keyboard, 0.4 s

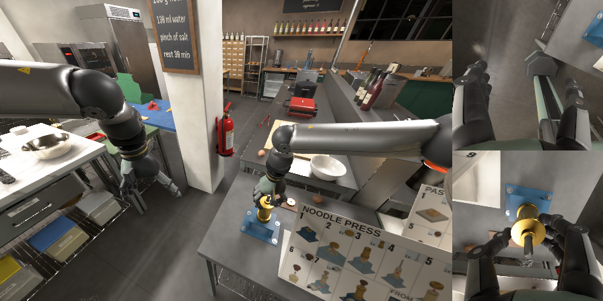R 165 525 363, -1 100 0, -99 -1 17, 51, tips 0 -34 144, 23 27 146, 0 35 146, -23 27 146. L -221 371 292, 0 100 0, 100 0 -8, 126, tips 0 76 145, 23 -74 147, 0 -74 147, -23 -74 147. Base. Camera 716, 0 59 81, 100 0 0

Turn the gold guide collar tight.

R> d1 s1 e13 x15
